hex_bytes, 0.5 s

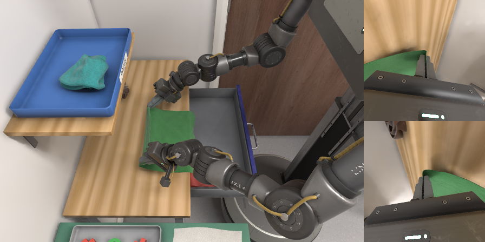R -145 742 664, -75 63 -19, 62 77 15, 2. L -152 741 404, -74 63 22, -60 -78 18, 2. Base. Camera 1557, -2 79 61, 100 2 0

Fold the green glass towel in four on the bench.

8417BA8F37E783D82EFF083C8468F582182F7D9FD8800800800
